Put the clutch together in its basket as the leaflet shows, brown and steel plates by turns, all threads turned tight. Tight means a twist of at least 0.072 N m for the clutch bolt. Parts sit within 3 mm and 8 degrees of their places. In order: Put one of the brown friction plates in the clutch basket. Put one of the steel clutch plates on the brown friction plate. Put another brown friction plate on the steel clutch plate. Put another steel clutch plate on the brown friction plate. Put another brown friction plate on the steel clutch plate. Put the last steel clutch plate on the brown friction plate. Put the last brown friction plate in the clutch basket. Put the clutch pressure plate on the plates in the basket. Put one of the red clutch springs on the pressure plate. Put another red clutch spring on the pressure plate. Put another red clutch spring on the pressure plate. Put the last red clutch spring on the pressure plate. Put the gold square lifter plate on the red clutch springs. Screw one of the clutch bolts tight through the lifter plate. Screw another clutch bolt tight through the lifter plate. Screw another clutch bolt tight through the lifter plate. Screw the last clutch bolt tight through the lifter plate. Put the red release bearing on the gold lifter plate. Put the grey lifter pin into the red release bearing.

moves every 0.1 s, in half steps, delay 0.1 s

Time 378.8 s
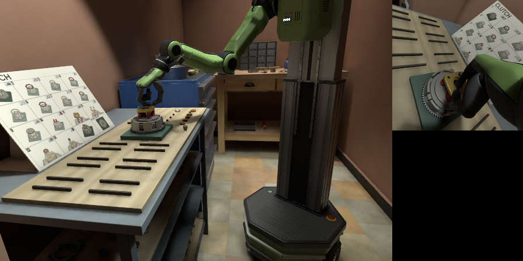C518 R455553471500600500414500449003t520533606i519557608m507545570r490541562e530520531

Rt494500500i506501500
Rt491501500i509498500
Rt491502500i507497500
Rt496503499i502495499
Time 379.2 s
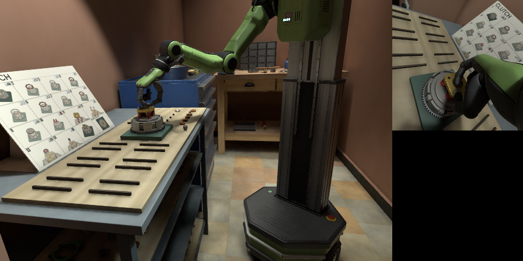C518 R455553471500600500414500449004t513533607i526558608m507545570r490541562e530520531

Rt502507498i497493498
R500502500t506509497i495490496
Rt507508498i495492497
hold
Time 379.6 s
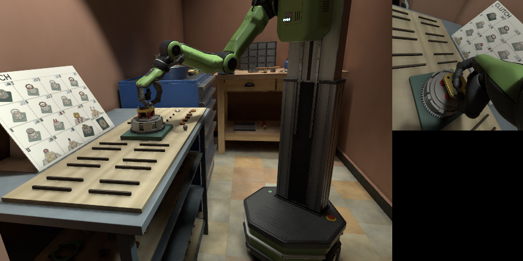C518 R455553471500600500414500449000t511535607i526552607m507545570r490541562e530520531

Rt507508497
Ri498493496
Rt506508495i498493495
Rt506509495
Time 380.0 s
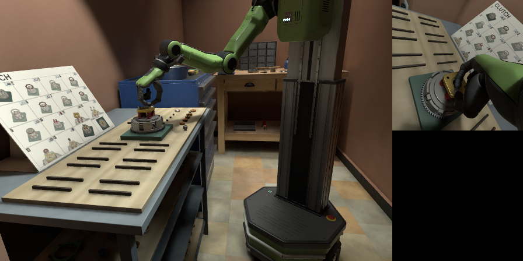C518 R455552471500600500414500449000t514535608i523554609m507545570r490541562e530520531

Rt506509495
hold
Rt505509495
Rt502500499i498500499
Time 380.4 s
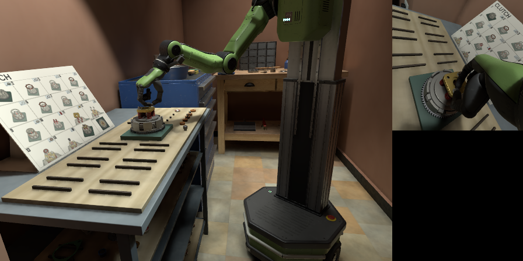C518 R455553471500600500414500449000t518534607i520554608m507545570r490541562e530520531

Rt502499499i498503499
Rt502498500i499505500
Rt500498500
Rt496499500i504502500
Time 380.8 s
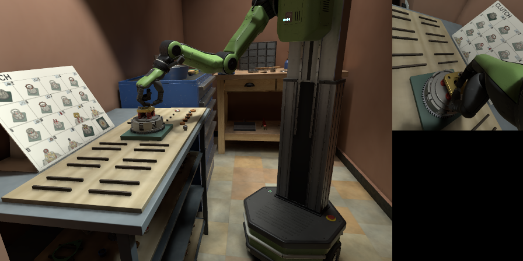C518 R455553471500600500414500449004t520532606i519558608m507545570r490541562e530520531

Rt491501500i507499500
Rt490502500i508497500
Rt494503500i504496500
Rt500505499i499494499
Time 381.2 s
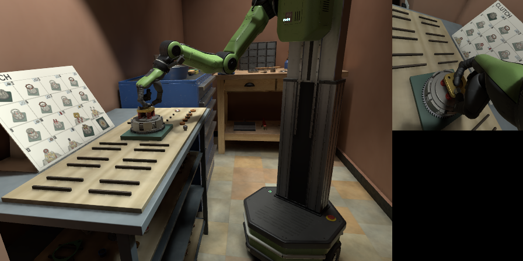C518 R455553471500600500414500449003t510533607i527557608m507545570r490541562e530520531

Rt505509498i496491497
Rt507510497i495491496
Rt507508497
hold
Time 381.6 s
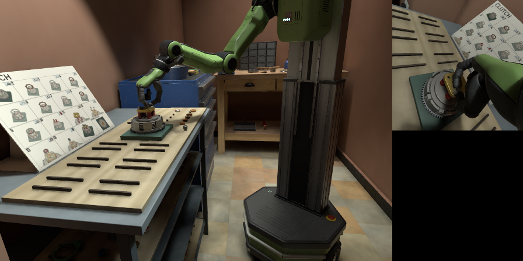C518 R455553471500600500414500449000t512535608i525553608m507545570r490541562e530520531

Rt506508496
Rt506508495
Rt506508495i496493495
Rt506509495
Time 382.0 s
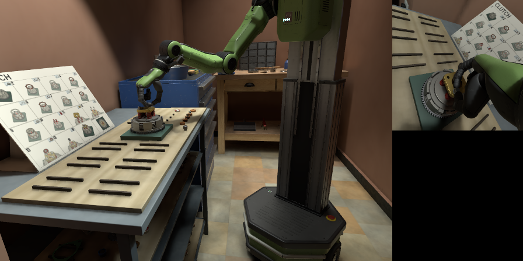C518 R455553471500600500414500449000t514534608i524553609m507545570r490541562e530520531

Rt506509495
hold
hold
Rt501500499i499502499
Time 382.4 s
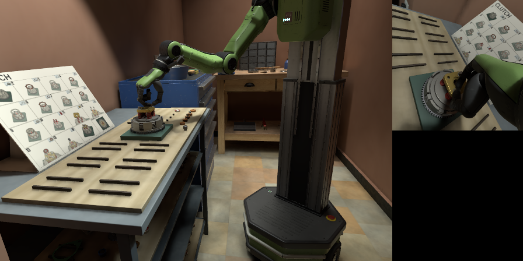C518 R455553471500600500414500449001t519534607i519554609m507545570r490541562e530520531

Rt502499499i499505500
Rt501498499i499505500
Rt497499499i502503500
Rt493500500i506500500
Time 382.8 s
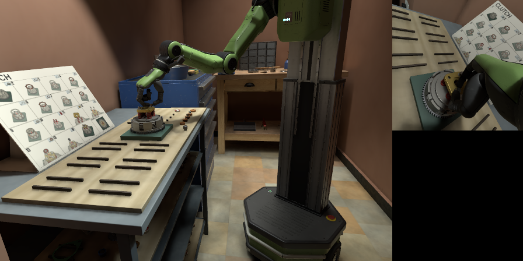C518 R455553471500600500414500449005t520532606i518559608m507545570r490541562e530521531

Rt490502500i508498500
Ri506496500
Rt498504499i502495499
Rt503507498i497492497
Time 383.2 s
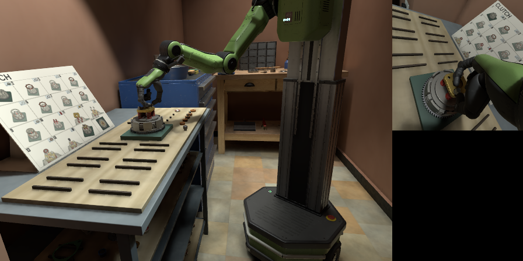C518 R455553471500600500414500449002t510533606i527556608m507545570r490541562e530520531

Rt506510497i495491496
Rt507508498
Ri496493496
hold
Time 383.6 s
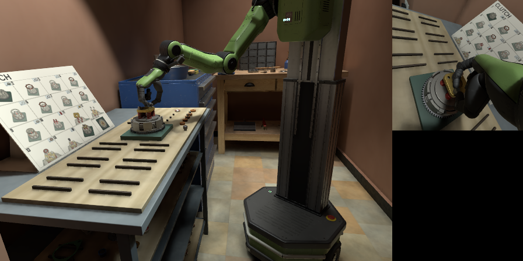C518 R455553471500600500414500449000t512535607i526552608m507545570r490541562e530520531

Rt506508496i495494495
Rt506508495
Rt506508495i496493495
Rt505509495
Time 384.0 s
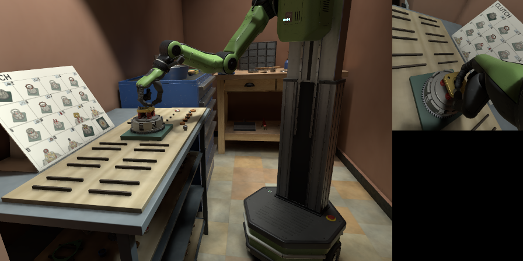C518 R455553471500600500414500449000t516534607i521554608m507545570r490541562e530520531

Rt505509495
Ri499492496
Rt502500500i498501500
Rt501499499i498504499
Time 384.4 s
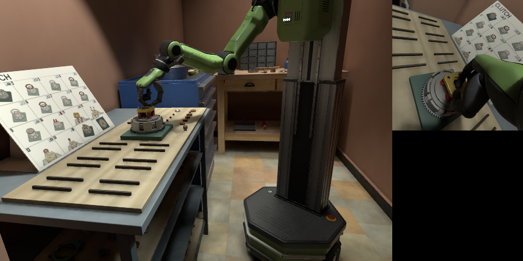C518 R455553471500600500414500449001t519534607i519554609m507545570r490541562e530520531

Rt501498499i499505499
Rt499499499i501504499
Rt495500500i505501500
Rt491501500i508498500
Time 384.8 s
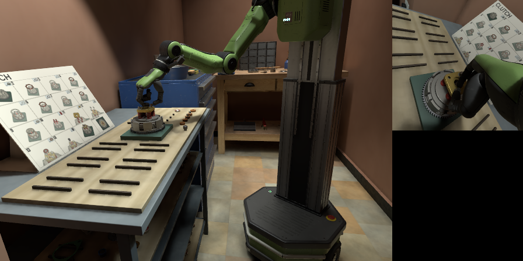C518 R455553471500600500414500449005t519532606i519559607m507545570r490541562e530520531

Rt491502500i508497500
Rt495503500i503496500
Rt501506499i498493499
Rt505509498i495491497
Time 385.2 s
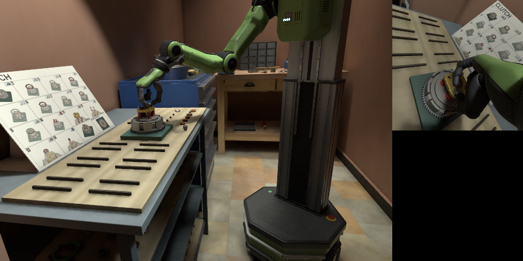C518 R455553471500600500414500449001t510534606i527556608m507545570r490541562e530520531

Rt506509497i495491496
Rt507507497i496493496
hold
Rt507507496
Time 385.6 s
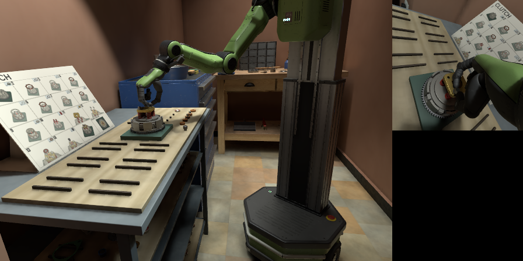C518 R455553471500600500414500449000t512535607i525553608m507545570r490541562e530520531

Rt507508496
Ri496494495
Rt507509495i495494495
hold
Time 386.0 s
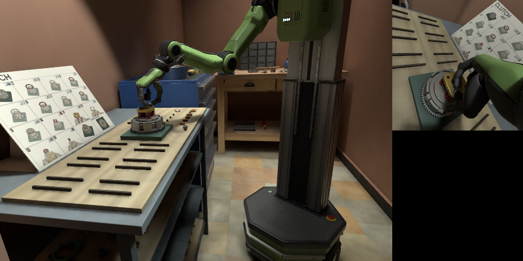C518 R455553471500600500414500449000t515534607i524553608m507545570r490541562e530520531

Rt505509495i498492495
Rt504509495i502492496
Rt502499499i500502500
Rt502498499i500505500
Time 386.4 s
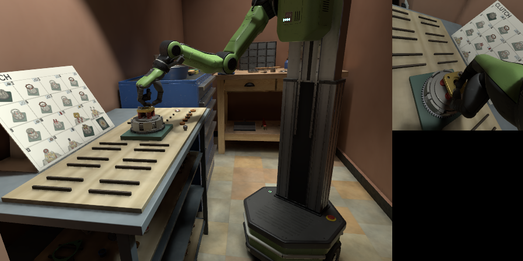C518 R455553471500600500414500449001t519534607i519554608m507545570r490541562e530520531

Rt500498499
Rt496499500i503503500
Rt492501500i506500499
Rt490502500i508497499
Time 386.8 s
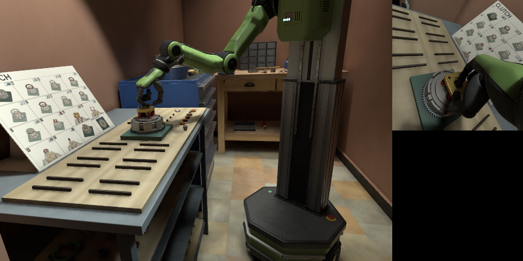C518 R455553471500600500414500449005t517532606i521559608m507545570r490541562e530520531

Rt493503500i505496500
Rt499504499i501494499
Rt504508498i496492497
Rt506510497i494491496
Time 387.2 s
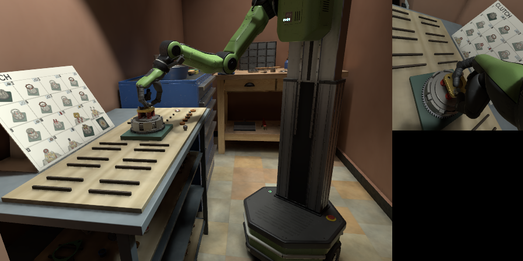C518 R455553471500600500414500449000t510535606i526554607m507545570r490541562e530520531

Rt507507498
Rt507507497
Ri499493496
Rt505508496i499493496
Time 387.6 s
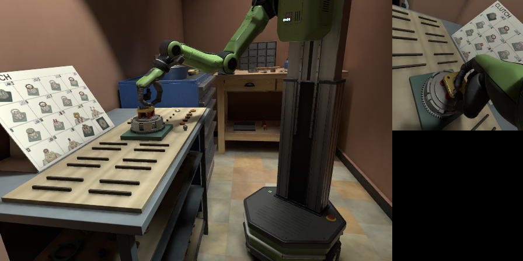C518 R455553471500600500414500449000t514535607i522554608m507545570r490541562e530520531

Rt505508495
Rt505509495i497493495
Rt505509495
Rt505509495
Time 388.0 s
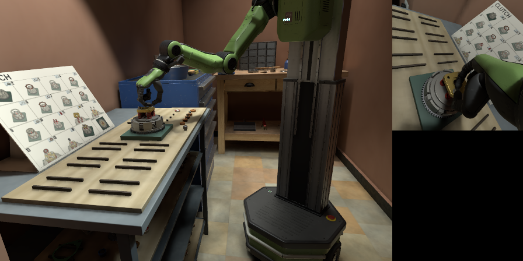C518 R455553471500600500414500449000t517534607i520554608m507545570r490541562e530520531

Ri501492496
Rt502500500i500501500
Rt502499499i500504499
Rt501498499i499505499
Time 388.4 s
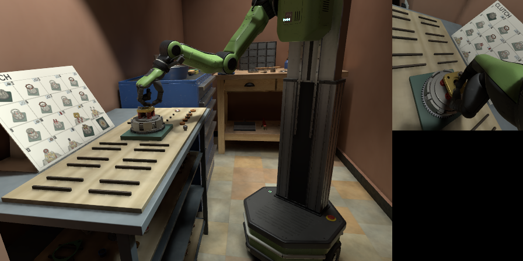C518 R455553471500600500414500449002t520533607i519556608m507545570r490541562e530520531

Rt498498500i502503500
Rt494500500i506501500
Rt491501500i508498500
Rt492502500i507497500
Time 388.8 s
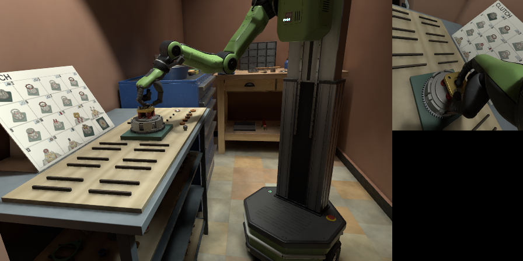C518 R455553471500600500414500449005t516532606i523559608m507545570r490541562e530520531

Rt496503500i502495500
Rt502507499i498493498
Rt506510497i495491496
Rt507508497i495492496
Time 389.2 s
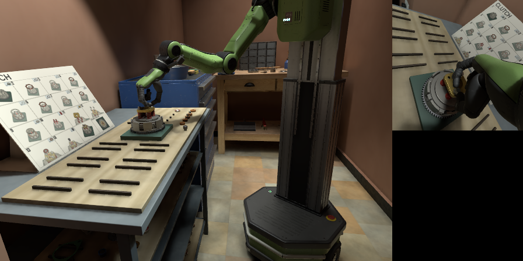C518 R455553471500600500414500449000t511535607i526552607m507545570r490541562e530520531

hold
Rt507507496
Ri496493496
Rt506508496
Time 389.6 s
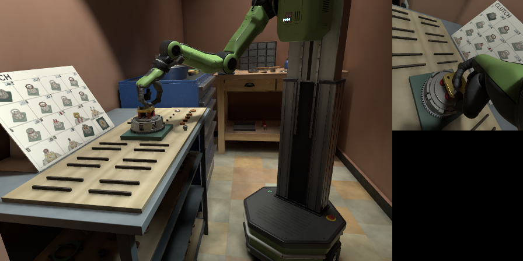C518 R455553471500600500414500449000t514534607i524553608m507545570r490541562e530520531

Rt505509495
Rt505509495i498493495
Rt505509495
hold
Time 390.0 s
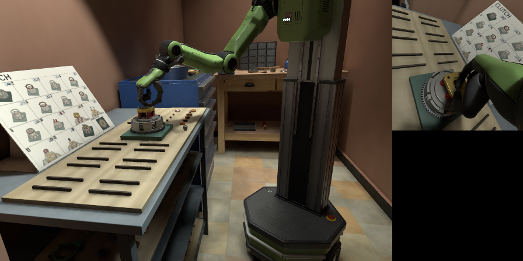C518 R455553471500600500414500449000t517534607i519554609m507545570r490541562e530520531

Rt502500499i500500499
Rt502499499i500503499
Rt502498499i500505500
Rt499498500
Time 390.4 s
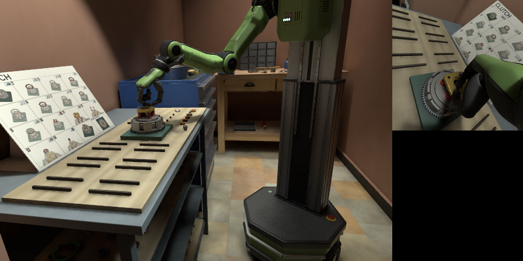C518 R455553471500600500414500449003t520533606i519556608m507545570r490541562e530520531

Rt495499500i504502500
R498500501t491501500i507499500
Rt491502500i508497500
Rt494503500i504496500
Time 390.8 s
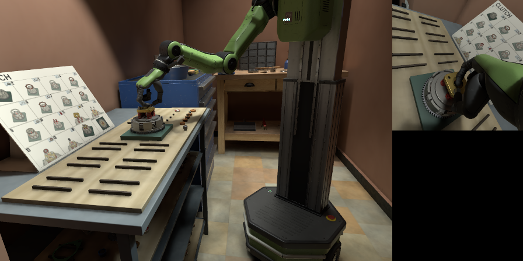C518 R455553471500600500414500449005t513532606i524559608m507545570r490541562e530520531

Rt500505499i500494498
Rt505509498i496491497
Rt507510497i495491496
Rt507507498
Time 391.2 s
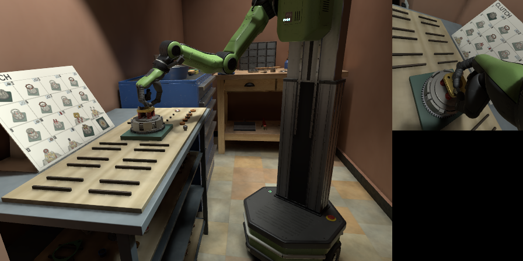C518 R455553471500600500414500449000t511536607i526552607m507545570r490541562e530520531

Rt507507497
Rt507507496
Ri495494495
Rt507508495
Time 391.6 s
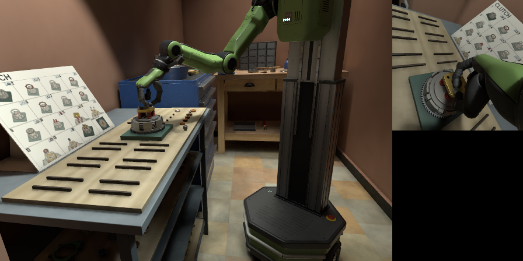C518 R455553471500600500414500449000t513535607i526552608m507545570r490541562e530520531

hold
Rt506509495i499493495
hold
Ri499492496
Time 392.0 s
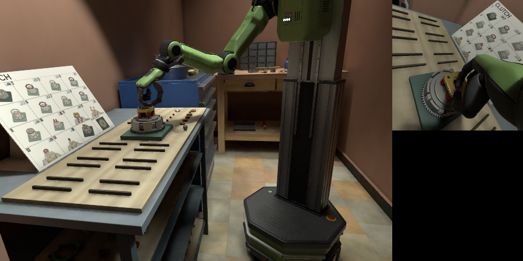C518 R455553471500600500414500449000t518534607i521554608m507545570r490541562e530520531

Rt502500500i498502500
Rt502498499i498505499
Rt501498499
Rt497499500i502503500
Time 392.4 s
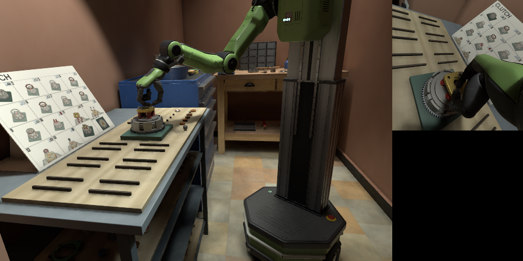C518 R455553471500600500414500449004t520532606i518558607m507545570r490541562e530520531

Rt493500500i506500500
Rt491501500i509498500
Rt492502500i506497500
Rt497504500i501495500
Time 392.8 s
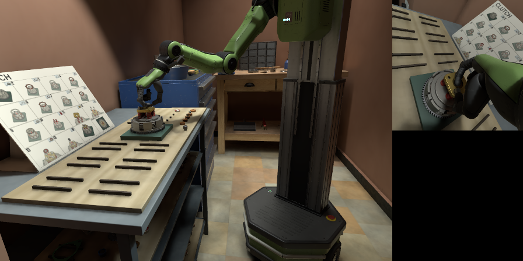C518 R455553471500600500414500449004t512533606i526558608m507545570r490541562e530520531

Rt503507498i497492498
Rt506510497i495490496
Rt507508498
Rt507507497
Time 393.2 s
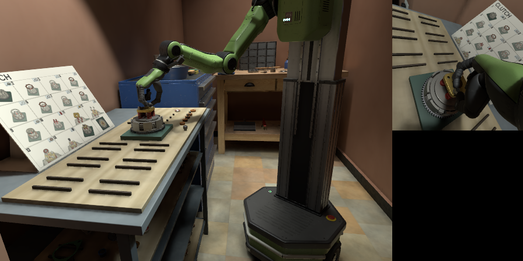C518 R455553471500600500414500449000t511536607i526552608m507545570r490541562e530520531

hold
Rt507507496i495493495
hold
Rt507509495i496493495
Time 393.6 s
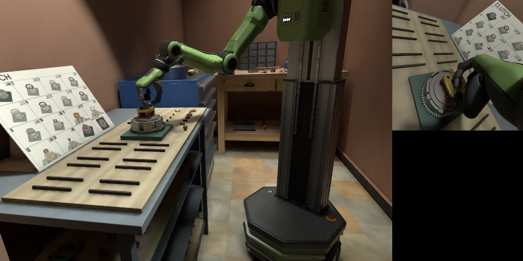C518 R455553471500600500414500449000t514534607i523553608m507545570r490541562e530520531

R502502499i498493495
Rt505509495
hold
Rt502500499i499501499
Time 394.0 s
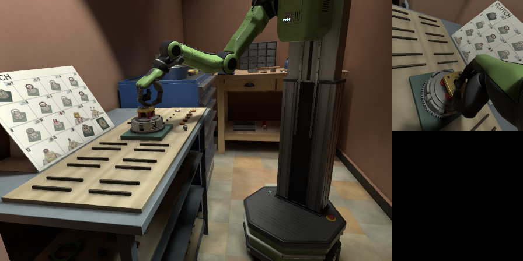C518 R455553471500600500414500449000t518534607i519554608m507545570r490541562e530520531

Rt502499499i499504500
Rt502498499i499505500
Rt499498500i501504500
Rt495500500i505501500
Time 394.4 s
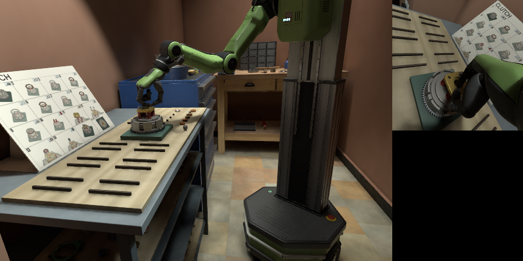C518 R455553471500600500414500449004t520532606i518558608m507545570r490541562e530521531

Rt491501500i508498500
Rt491502500i508497500
Rt495503500i503496500
Rt501506499i498493498
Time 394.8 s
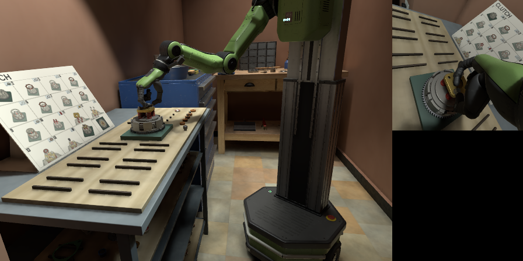C518 R455553471500600500414500449003t510533606i527557608m507545570r490541562e530520531

Rt505509497i495491496
Rt506510497i495491496
Rt507507497i496493496
hold
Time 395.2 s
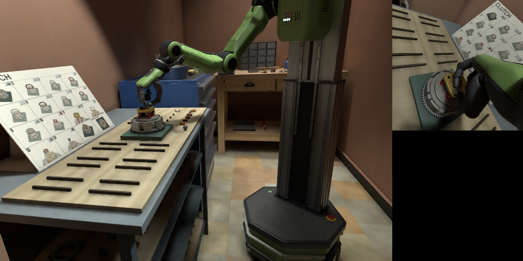C518 R455553471500600500414500449000t511535607i525553608m507545570r490541562e530520531

Rt507508496
Rt507508496
Ri495493495
Rt507509495
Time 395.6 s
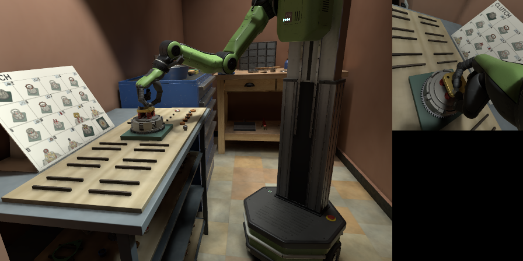C518 R455553471500600500414500449000t514534607i525553608m507545570r490541562e530520531

Rt506509495i497493495
Ri501493496
Rt504510495
Rt501500499i499503500
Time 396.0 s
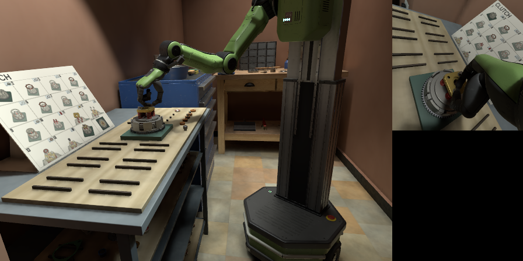C518 R455553471500600500414500449001t519534607i520554609m507545570r490541562e530520531

Rt501498499i498505499
Rt500498499
Rt497499500i503503500
Rt493501500i507500500
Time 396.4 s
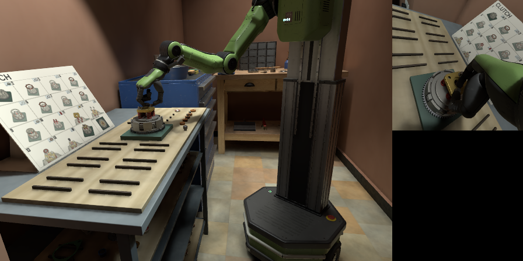C518 R455553471500600500414500449005t519532606i518559608m507545570r490541562e530521531

Rt491502500i509497500
Rt493503500i505496500
Rt498504499i500494499
Rt504508498i496492497
